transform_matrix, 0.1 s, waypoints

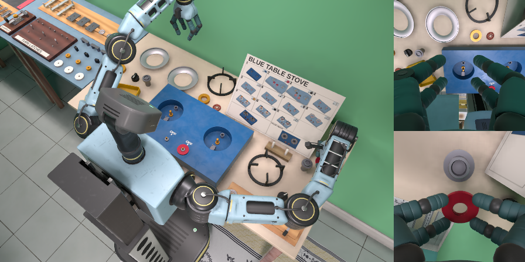R 519 -469 69, 0 -1 -100, 91 42 0, 26, tips 19 -20 109, 19 22 109, -19 21 109, -19 -20 109. L 555 190 355, 0 0 -100, 0 -100 0, 36, tips 19 26 131, 19 -26 131, -19 -26 131, -19 26 131. Base. Camera -146 -413 1120, 41 34 -85, 60 -80 -3
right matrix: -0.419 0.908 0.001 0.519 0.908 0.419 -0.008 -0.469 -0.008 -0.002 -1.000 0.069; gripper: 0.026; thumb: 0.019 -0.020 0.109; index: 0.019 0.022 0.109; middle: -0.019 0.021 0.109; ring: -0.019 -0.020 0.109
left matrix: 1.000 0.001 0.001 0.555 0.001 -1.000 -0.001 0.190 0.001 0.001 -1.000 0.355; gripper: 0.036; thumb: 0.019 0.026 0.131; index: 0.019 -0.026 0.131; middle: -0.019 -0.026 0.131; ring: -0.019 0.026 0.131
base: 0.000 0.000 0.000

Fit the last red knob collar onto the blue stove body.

right matrix: -0.396 0.918 -0.004 0.482 0.918 0.396 -0.001 -0.391 0.001 -0.005 -1.000 0.089; gripper: 0.011; thumb: 0.019 -0.015 0.106; index: 0.019 0.015 0.105; middle: -0.019 0.015 0.105; ring: -0.019 -0.014 0.106
left matrix: 1.000 0.001 0.003 0.555 0.001 -1.000 -0.002 0.189 0.003 0.002 -1.000 0.355
base: 0.000 -0.001 0.001
